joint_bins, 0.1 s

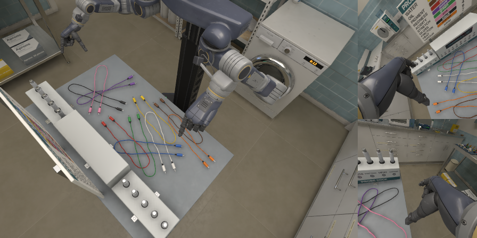R joints 97 61 -73 113 59 -73 49, 446 -398 153, 24 35 -91, 82 -57 0, 72, tips 15 -12 123, 15 105 124, 6 44 74, -10 40 66, -21 39 60. L joints 81 100 -47 93 93 -97 17, 431 386 377, 0 0 -100, -100 0 0, 72, tips 15 12 123, 15 -106 124, 6 -44 74, -10 -40 66, -21 -39 60. Torso joints 581. Base. Camera 732 521 982, -41 -26 -88, -67 73 10

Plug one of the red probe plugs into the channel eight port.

129 125 125 127 125 130 126 172 128 134 129 128 121 128 128 128 128 128 128 128 128 128 128 126 126 126 131 127 130 132 172 128 122 130 128 135 129 128 128 128 128 128 128 128 128 128 128 128 128 128
